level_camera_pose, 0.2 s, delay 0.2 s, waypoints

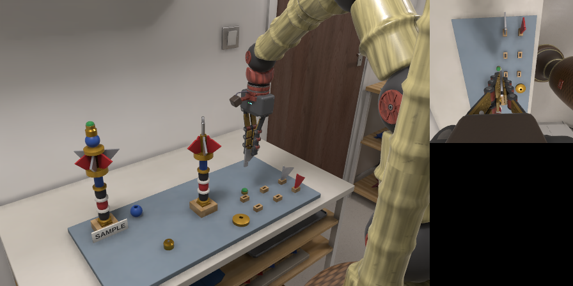R 118 511 993, -4 100 -2, 61 1 -79, 4. Base. Camera 1471, 0 44 90, 100 -1 0
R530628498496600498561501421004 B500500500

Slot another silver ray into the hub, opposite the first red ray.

R508605488500600500561500421000 B499500500
